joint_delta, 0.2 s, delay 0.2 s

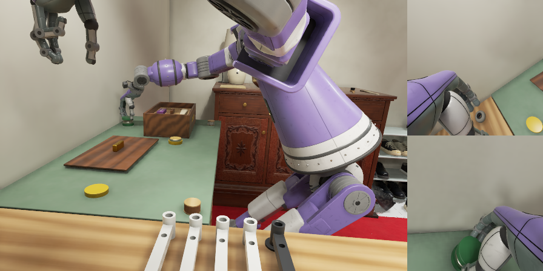R joints 92 59 -68 74 44 -63 64, 618 -465 803, 0 0 -100, 76 -65 0, 47, tips 15 14 125, 24 77 125, 6 76 125, -10 42 56. L joints 144 82 -83 127 85 -85 44, 441 298 1072, 0 0 -100, -100 2 0, 45, tips 15 -9 125, 21 -71 127, 4 -67 126, -10 -40 66. Torso joints 360. Base. Camera 170 769 1072, 6 -96 -27, -100 -8 4

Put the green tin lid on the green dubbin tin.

R490498501492501513501485t501516498i499492499m500493498r500499501 L500500500500500500500499t500501500m500500500r500500500 B500500500
